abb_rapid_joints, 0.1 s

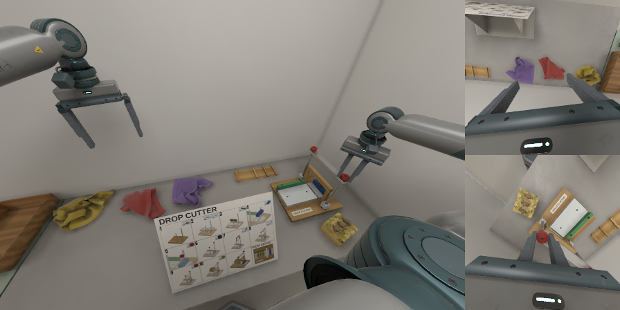R joints 84 109 -87 114 91 -86 76, 301 -663 1083, 0 0 -100, 95 31 0, 31. L joints 107 20 -88 74 -77 102 -124, 682 99 1285, 0 0 -100, 0 100 0, 128. Torso joints 834. Base. Camera 130 -42 1569, 68 -35 -64, -46 -89 0
T_ROB_R: MoveAbsJ [83.5,109.5,-86.7,113.8,90.8,-86.2,76.2], vmax, fine, tool0;
T_ROB_R: g_MoveTo 30.5;
T_ROB_L: MoveAbsJ [106.6,19.8,-87.7,73.6,-77.0,101.8,-124.5], vmax, fine, tool0;
T_ROB_L: g_MoveTo 128.0;
Set_torso [834.1];
Set_base [0.0,0.0,0.0];

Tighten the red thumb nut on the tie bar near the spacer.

T_ROB_R: MoveAbsJ [83.8,109.3,-86.9,113.8,90.8,-86.4,91.2], vmax, fine, tool0;
T_ROB_R: g_MoveTo 21.1;
T_ROB_L: MoveAbsJ [106.6,19.7,-87.7,73.5,-77.0,101.9,-124.5], vmax, fine, tool0;
Set_base [0.1,0.1,0.0];
